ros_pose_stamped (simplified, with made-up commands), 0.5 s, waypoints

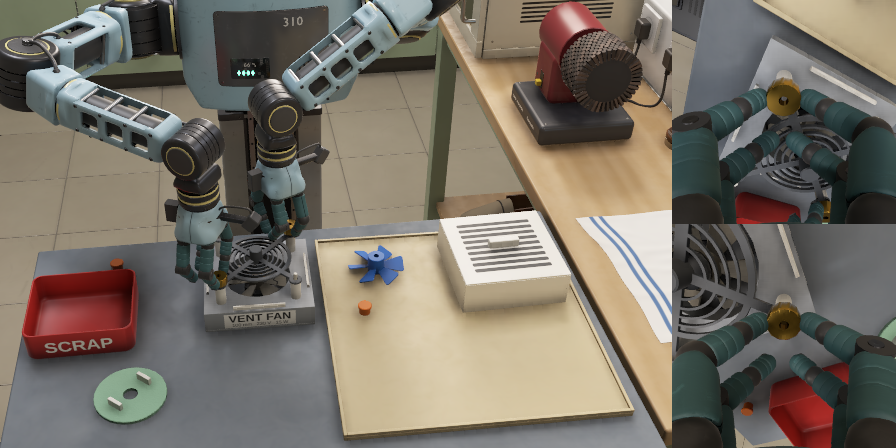R 494 -135 96, 0 0 -100, 92 -38 0, 20, tips 19 -18 131, 19 18 131, -19 12 130, -19 -15 130. L 395 -17 95, 0 0 -100, 90 43 0, 20, tips 18 18 131, 19 -19 131, -19 -11 129, -19 9 128. Base. Camera 1542 -82 977, -79 11 -61, 13 99 0
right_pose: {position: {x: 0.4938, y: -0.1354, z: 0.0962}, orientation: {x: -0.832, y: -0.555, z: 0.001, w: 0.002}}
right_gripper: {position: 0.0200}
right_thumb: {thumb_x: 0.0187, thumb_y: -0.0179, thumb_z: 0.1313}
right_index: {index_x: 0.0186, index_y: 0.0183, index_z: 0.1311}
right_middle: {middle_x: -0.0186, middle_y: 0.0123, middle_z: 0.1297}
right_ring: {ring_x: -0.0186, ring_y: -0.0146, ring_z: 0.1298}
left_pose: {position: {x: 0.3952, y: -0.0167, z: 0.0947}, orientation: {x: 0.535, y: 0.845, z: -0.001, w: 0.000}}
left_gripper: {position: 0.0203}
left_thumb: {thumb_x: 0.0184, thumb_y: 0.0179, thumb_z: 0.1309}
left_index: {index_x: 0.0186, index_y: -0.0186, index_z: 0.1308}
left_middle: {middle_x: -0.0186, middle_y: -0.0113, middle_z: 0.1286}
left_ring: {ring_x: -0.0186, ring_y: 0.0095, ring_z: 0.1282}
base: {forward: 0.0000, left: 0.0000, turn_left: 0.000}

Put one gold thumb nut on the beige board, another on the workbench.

right_pose: {position: {x: 0.5132, y: -0.1334, z: 0.0963}, orientation: {x: -0.430, y: -0.903, z: 0.000, w: 0.000}}
right_gripper: {position: 0.0053}
right_thumb: {thumb_x: 0.0188, thumb_y: -0.0137, thumb_z: 0.1302}
right_index: {index_x: 0.0186, index_y: 0.0133, index_z: 0.1301}
right_middle: {middle_x: -0.0186, middle_y: 0.0127, middle_z: 0.1298}
right_ring: {ring_x: -0.0186, ring_y: -0.0160, ring_z: 0.1297}
left_pose: {position: {x: 0.4060, y: -0.0018, z: 0.0954}, orientation: {x: 0.029, y: 1.000, z: -0.001, w: 0.000}}
left_gripper: {position: 0.0048}
left_thumb: {thumb_x: 0.0182, thumb_y: 0.0100, thumb_z: 0.1280}
left_index: {index_x: 0.0186, index_y: -0.0060, index_z: 0.1267}
left_middle: {middle_x: -0.0186, middle_y: -0.0079, middle_z: 0.1277}
left_ring: {ring_x: -0.0186, ring_y: 0.0060, ring_z: 0.1273}
base: {forward: -0.0002, left: 0.0000, turn_left: 0.000}
